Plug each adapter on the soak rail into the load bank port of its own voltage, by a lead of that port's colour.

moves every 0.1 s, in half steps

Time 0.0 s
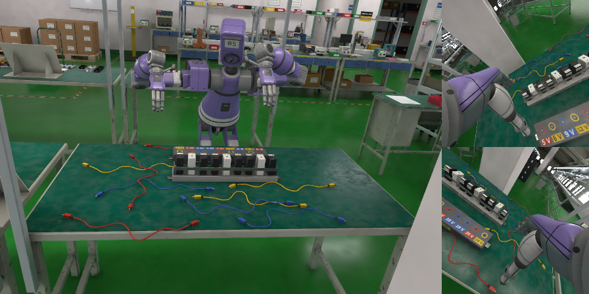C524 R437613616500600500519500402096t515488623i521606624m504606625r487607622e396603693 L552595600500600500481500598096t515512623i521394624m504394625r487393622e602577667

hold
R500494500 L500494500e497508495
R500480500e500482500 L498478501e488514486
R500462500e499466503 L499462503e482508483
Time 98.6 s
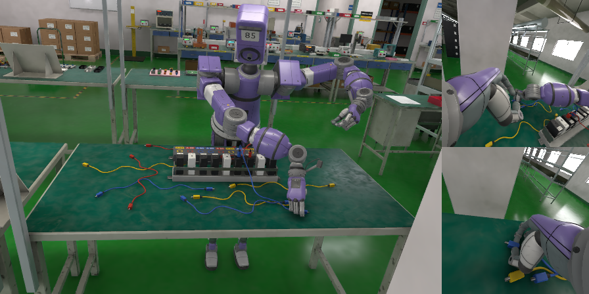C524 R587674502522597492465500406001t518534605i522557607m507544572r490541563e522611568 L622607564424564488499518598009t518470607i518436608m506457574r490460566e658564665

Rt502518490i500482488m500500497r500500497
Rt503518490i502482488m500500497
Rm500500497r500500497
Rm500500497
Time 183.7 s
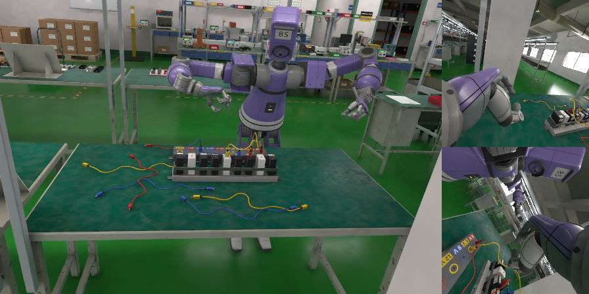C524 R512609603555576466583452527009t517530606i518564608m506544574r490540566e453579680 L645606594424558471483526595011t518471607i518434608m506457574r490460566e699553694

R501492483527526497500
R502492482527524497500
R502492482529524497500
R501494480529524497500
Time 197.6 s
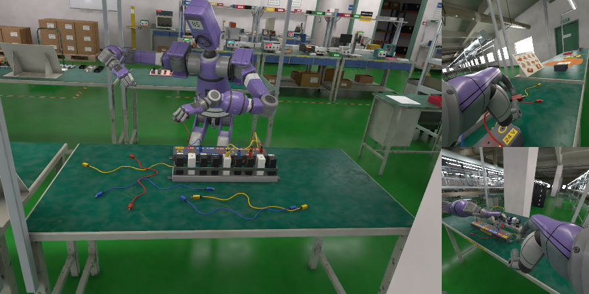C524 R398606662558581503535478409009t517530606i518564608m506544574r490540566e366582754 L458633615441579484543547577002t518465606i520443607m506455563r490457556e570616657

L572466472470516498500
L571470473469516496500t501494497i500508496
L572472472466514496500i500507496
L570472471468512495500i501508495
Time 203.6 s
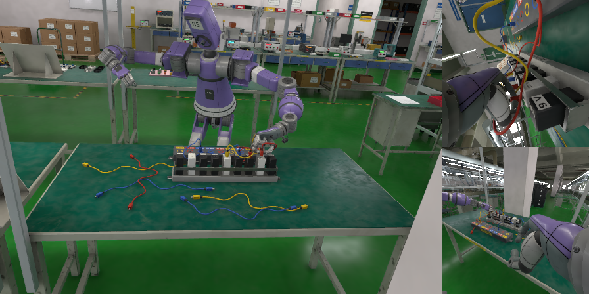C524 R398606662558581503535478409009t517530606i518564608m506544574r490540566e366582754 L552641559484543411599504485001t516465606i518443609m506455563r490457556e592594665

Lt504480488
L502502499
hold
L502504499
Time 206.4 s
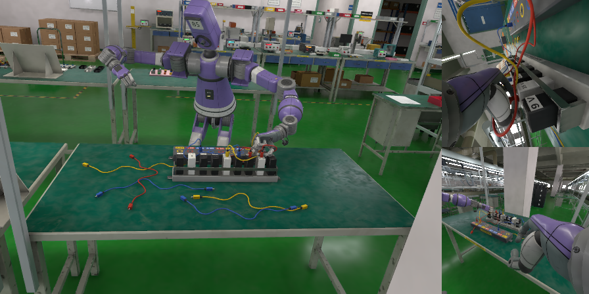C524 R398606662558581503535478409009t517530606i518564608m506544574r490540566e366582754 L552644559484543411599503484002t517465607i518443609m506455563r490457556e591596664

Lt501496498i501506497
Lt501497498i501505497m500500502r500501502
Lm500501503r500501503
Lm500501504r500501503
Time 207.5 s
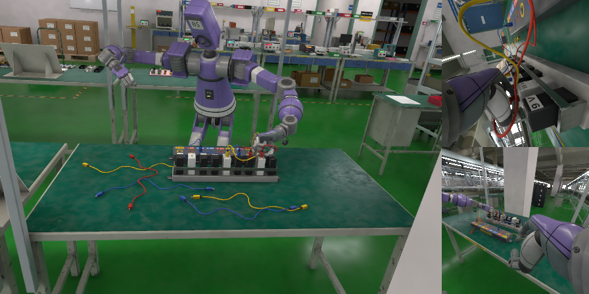C524 R398606662558581503535478409009t517530606i518564608m506544574r490540566e366582754 L552644559484543411599503484003t517467606i518442609m506456569r490459562e591596665

Li499494499r500501504
Lt500502500m500500502
Lm500500502
hold
L501498502m500501501
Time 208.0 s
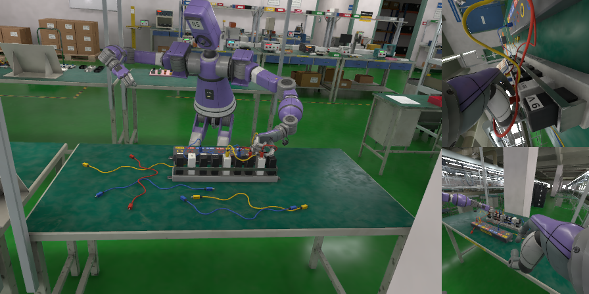C524 R398606662558581503535478409009t517530606i518564608m506544574r490540566e366582754 L552644559484543411599503484009t517470607i518436608m506456573r490460566e591596665

L501490509m500501501
L502478518
L505470523
L505468526
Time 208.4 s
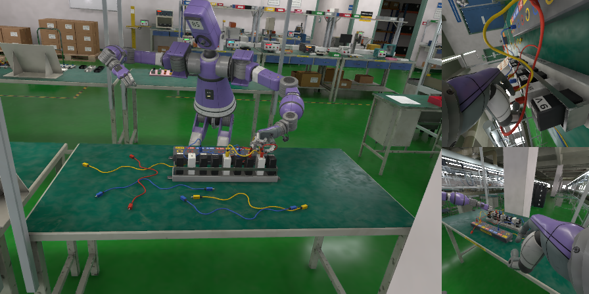C524 R398606662558581503535478409009t517530606i518564608m506544574r490540566e366582754 L553639563484543411599503484009t517470607i518436608m506457574r490460566e595593668

L503474519
L502482513
hold
hold
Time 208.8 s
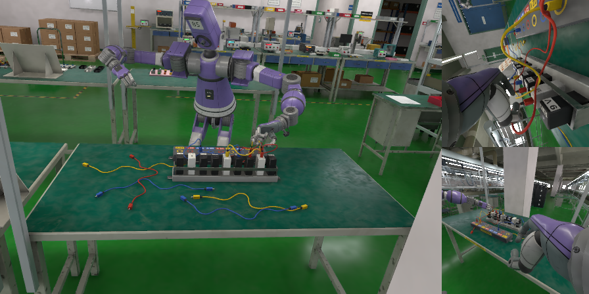C524 R398606662558581503535478409009t517530606i518564608m506544574r490540566e366582754 L553635566484543411599503484009t517470607i518436608m506457574r490460566e598591671

hold
hold
hold
L506490513499496503500t500502500i500499500
L510482527501492504500
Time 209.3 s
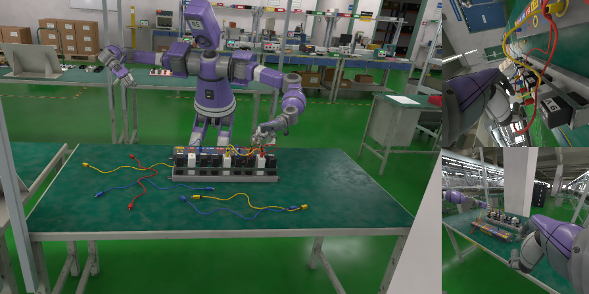C524 R398606662558581503535478409009t517530606i518564608m506544574r490540566e366582754 L554634567485542411599505486010t517471607i518435608m506457574r490460566e599590673

L510478544500486507500
L505480559500480512500
L501484571505476516500
L497488576509474518500
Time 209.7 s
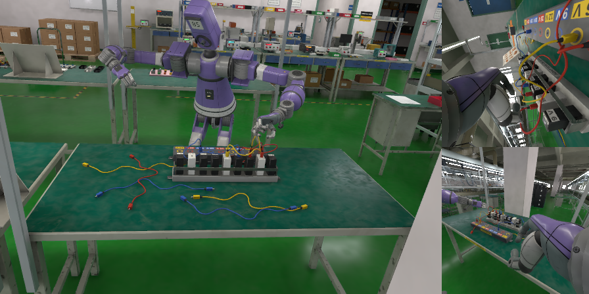C524 R398606662558581503535478409009t517530606i518564608m506544574r490540566e366582754 L556630581496544410599514502011t517472607i518435608m506457574r490460566e607588686

L492490579514476517500
L490496576518482517500
L491500559518488512500
L492502539514494507500
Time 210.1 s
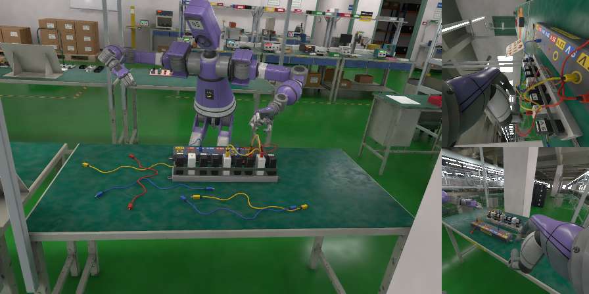C524 R398606662558581503535478409009t517530606i518564608m506544574r490540566e366582754 L554629596502554416596523517011t517472607i518435608m506457574r490460566e612585699

L491502527513496506500
L491502527513496506500
L491502530513496506500
L491504537519496507500
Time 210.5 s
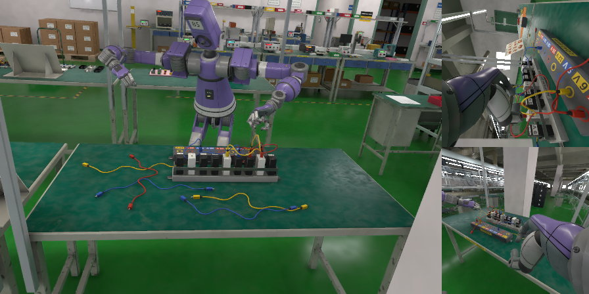C524 R398606662558581503535478409009t517530606i518564608m506544574r490540566e366582754 L552630602502563422594526523011t517472607i518435608m506457574r490460566e613580702

L486508545526496507500
L482512550529496505500e491434497
L480514549532498505500e483426489
L477518549534500504500
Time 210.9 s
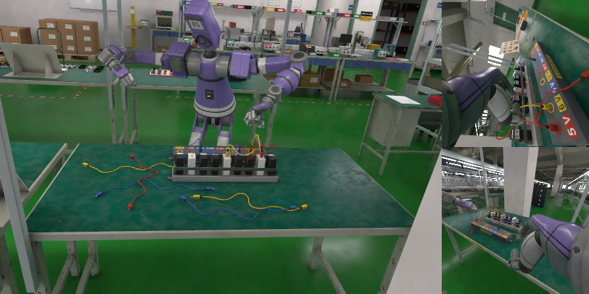C524 R398606662558581503535478409009t517530606i518564608m506544574r490540566e366582754 L548634614501579439592523531011t517472607i518435608m506457574r490460566e611566701

L475522545535500503500
L475524543534500501500
L474530541536502500500
L472534538536502500500
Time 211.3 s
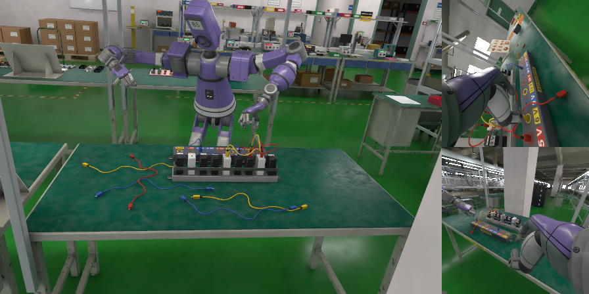C524 R398606662558581503535478409009t517530606i518564608m506544574r490540566e366582754 L543640624501592462592514536011t517472607i518435608m506457574r490460566e604553694

L471542536537502497500
L470550531534502497500
L468558528531504496500
L475558521524502496500
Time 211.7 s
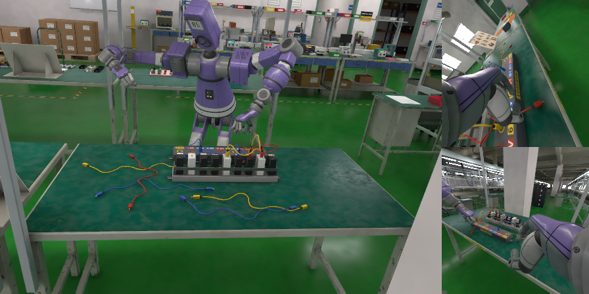C524 R398606662558581503535478409009t517530606i518564608m506544574r490540566e366582754 L536652632503599485593503536011t517472607i518435608m506457574r490460566e593547679

L484556513516500499500
L493544507509500499500
L498530504
L498516501
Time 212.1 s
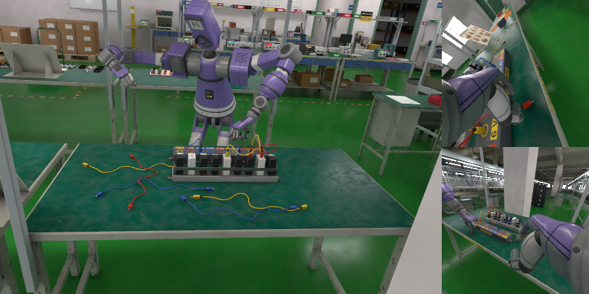C524 R398606662558581503535478409009t517530606i518564608m506544574r490540566e366582754 L534660634504600491593500537011t517472607i518435608m506457574r490460566e591553672

L500506500
hold
hold
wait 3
L502504499501496502500
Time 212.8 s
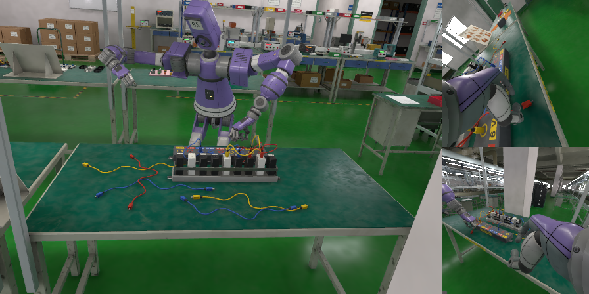C524 R398606662558581503535478409009t517530606i518564608m506544574r490540566e366582754 L534661633504600491593500537011t517472607i518435608m506457574r490460566e591554672

L503510501504490502500
L503524501504486502500
L504538499504484502500
L506540501503488501500
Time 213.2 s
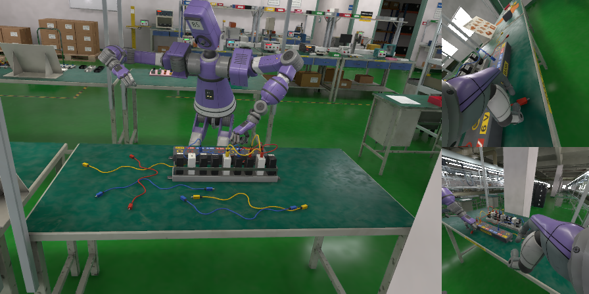C524 R398606662558581503535478409009t517530606i518564608m506544574r490540566e366582754 L535667634503600495589500546011t517472607i518435608m506457574r490460566e595561672

L506536501500494500500
L502524499
L500512500
L498504501
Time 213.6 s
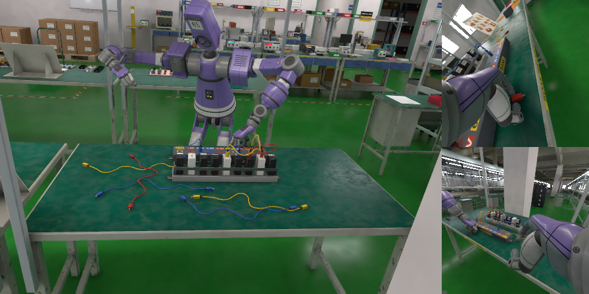C524 R398606662558581503535478409009t517530606i518564608m506544574r490540566e366582754 L535671634503600494588500548011t517472607i518435608m506457574r490460566e597567672

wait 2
Lt500497500i500503500
Lt500495500i500505500
Li500505500
Li501505500
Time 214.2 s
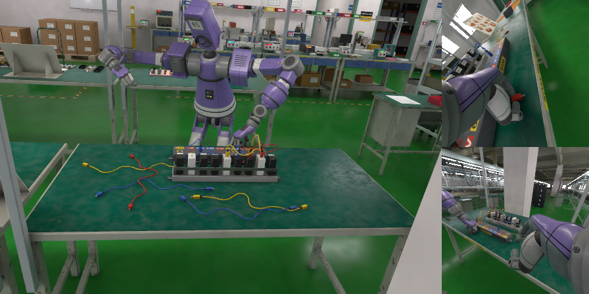C524 R398606662558581503535478409009t517530606i518564608m506544574r490540566e366582754 L535671634503600494588500548005t517468607i518439608m506457574r490460566e597567672

Lt501498500i501505500
Li501505500
Lt500502499i500501499
Lt500494496i501507495m500500498r500500499
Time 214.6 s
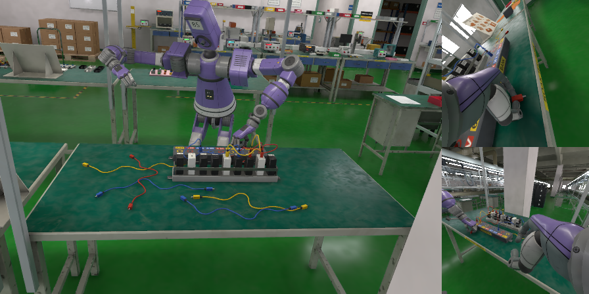C524 R398606662558581503535478409009t517530606i518564608m506544574r490540566e366582754 L535671634503600494588500548003t518468607i519442609m506457574r490460566e597567672

Lt501486492i502512491m500500497r500500497
Lt502481490i504517489m500500497
Li502518488m500500497r500500497
Lm500500497r500500497
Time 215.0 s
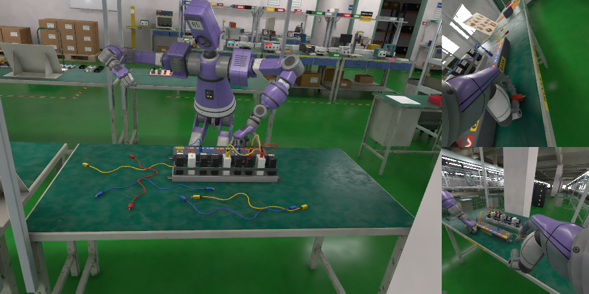C524 R398606662558581503535478409009t517530606i518564608m506544574r490540566e366582754 L535671634503600494588500548000t517465605i519443608m506457571r490460563e597567672

Lt503483490m500500497
Lm500500497r500500497
Lm500500497r500499497
hold
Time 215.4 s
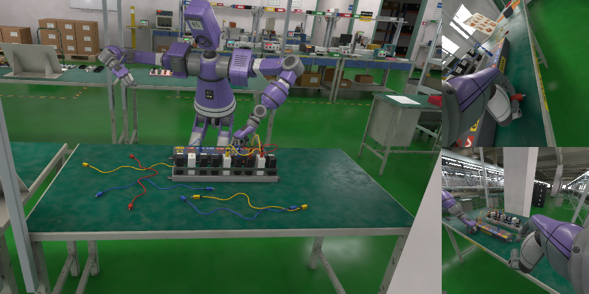C524 R398606662558581503535478409009t517530606i518564608m506544574r490540566e366582754 L535671634503600494588500548000t517465605i519444608m506457567r490460559e597567672

Lm500500497r500499498
hold
hold
L496484498m500499498r500499499
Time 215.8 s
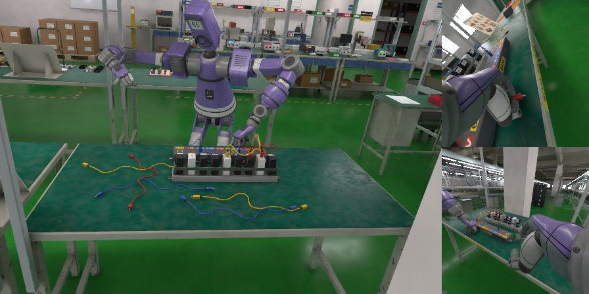C524 R398606662558581503535478409009t517530606i518564608m506544574r490540566e366582754 L535671634503600494588500548000t517465605i519444608m506457564r490459557e597567672

L489464495494500499500
L478450488486502497500
L466448481479506497500
L456452476471506495500
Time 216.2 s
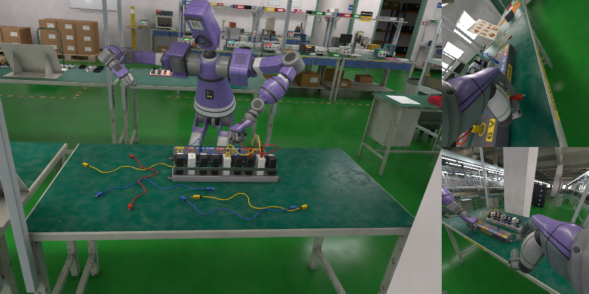C524 R398606662558581503535478409009t517530606i518564608m506544574r490540566e366582754 L531662631504599485589503546000t517465605i519444608m506456563r490458556e597563674

L454456473467506493500
L457464471466504491500
L459468470463504491500
L460474469463504491500
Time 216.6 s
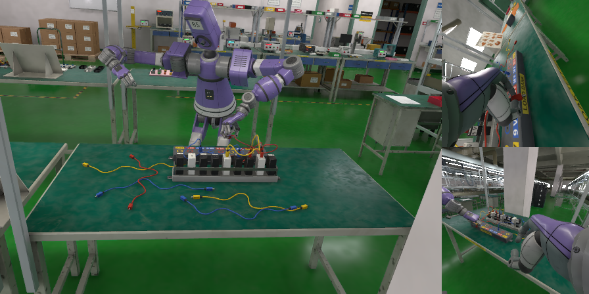C524 R398606662558581503535478409009t517530606i518564608m506544574r490540566e366582754 L521653624509591460591509541000t517465605i519444608m506456563r490458556e598569673

L463478469465504490500
L469482470465502487500
L472484468465502487500
L475486469465502487500
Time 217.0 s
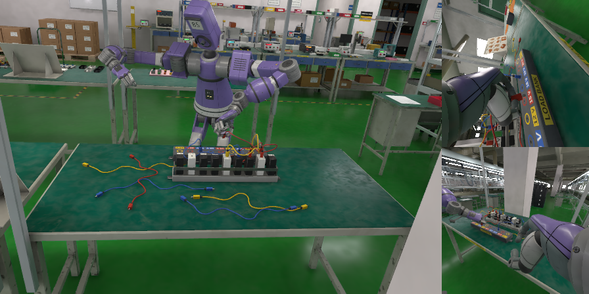C524 R398606662558581503535478409009t517530606i518564608m506544574r490540566e366582754 L514648616516576437593511536000t517465605i519444608m506456563r490458556e591572665

L479488468467502486500
L482492466467502486500
L489496464467502483500
L496502464467502483500
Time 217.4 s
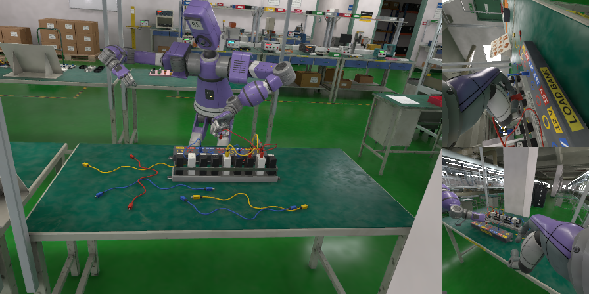C524 R398606662558581503535478409009t517530606i518564608m506544574r490540566e366582754 L510646608523555420594509532000t517465605i519444608m506456563r490458556e583575657

L501506466470502484500
L506516470477502487500
L508522476482502490500
L507524486488502493500
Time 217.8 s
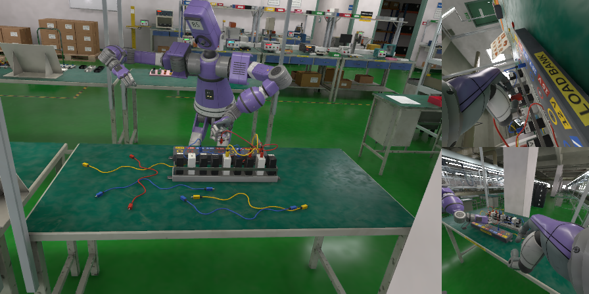C524 R398606662558581503535478409009t517530606i518564608m506544574r490540566e366582754 L511648600526537411595505530000t517465605i519444608m506456563r490458556e578579654

L506520494495500496500
L503510498
L500504500
hold
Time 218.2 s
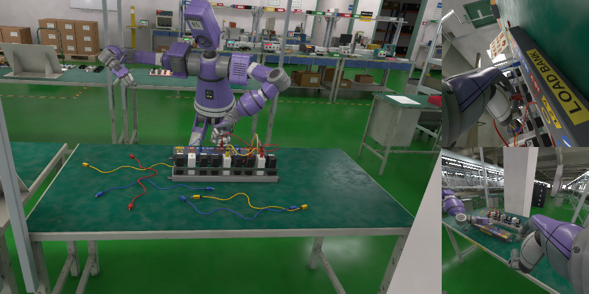C524 R398606662558581503535478409009t517530606i518564608m506544574r490540566e366582754 L512650599527535410595504530000t517465605i519444608m506456563r490458556e577582653

hold
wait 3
L501512502498500501500
L499522503497500502500
L499522503
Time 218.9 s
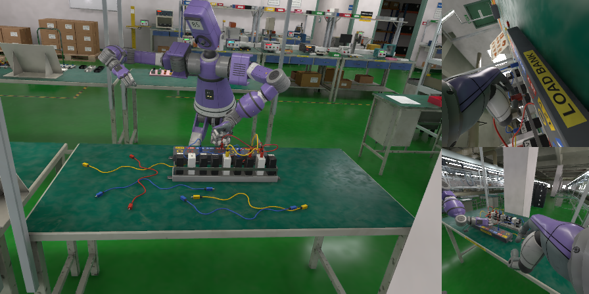C524 R398606662558581503535478409009t517530606i518564608m506544574r490540566e366582754 L512653600526534410595505530000t517465605i519444608m506456563r490458556e577584653

L499512503498500501500
L501508502
L500506500
L500506500
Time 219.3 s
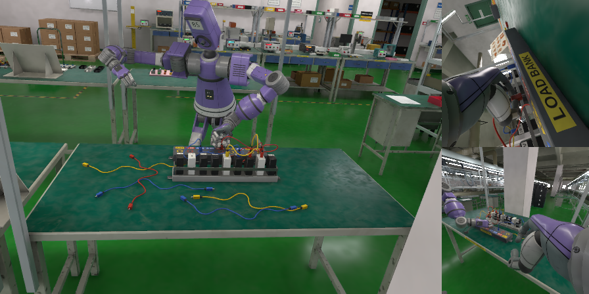C524 R398606662558581503535478409009t517530606i518564608m506544574r490540566e366582754 L512655600526533409595506530000t517465605i519444608m506456563r490458556e576586652

L500504500
L500504500
L500506500
L500506500
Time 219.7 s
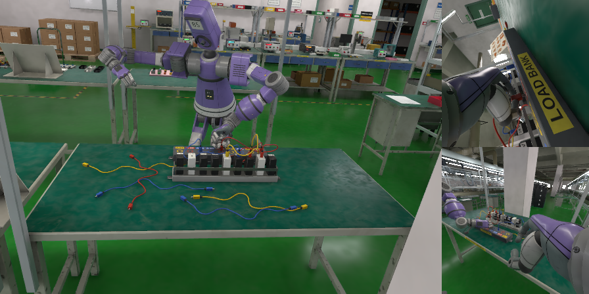C524 R398606662558581503535478409009t517530606i518564608m506544574r490540566e366582754 L512656600526533409595506530000t517465605i519444608m506456563r490458556e576586652

L501506502
L501508502
hold
L501508502
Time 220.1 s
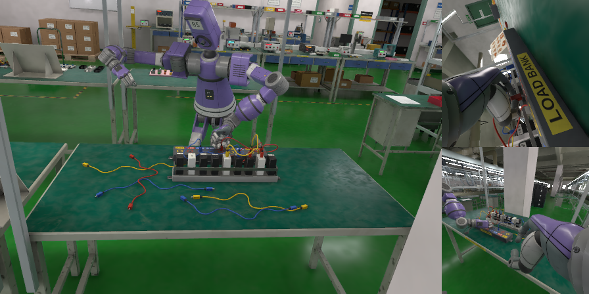C524 R398606662558581503535478409009t517530606i518564608m506544574r490540566e366582754 L512656600526533409595506530000t517464605i519444608m506456563r490458556e576586652

hold
hold
L504508502
L504510502
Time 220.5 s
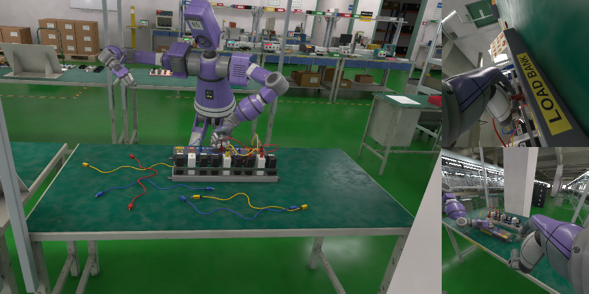C524 R398606662558581503535478409009t517530606i518564608m506544574r490540566e366582754 L512656600526533409595506530000t517464605i519444608m506456563r490458556e576587652

L504510502
L502512503
L504514502e493502497
L505516504
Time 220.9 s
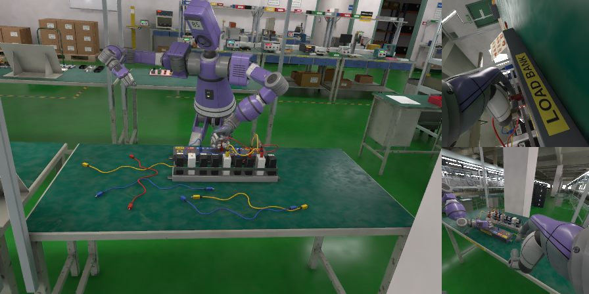C524 R398606662558581503535478409009t517530606i518564608m506544574r490540566e366582754 L512657600526533409595507530000t517464605i519443608m506456563r490458556e575587652

L503516505
L503518505
L504514502
L505516504
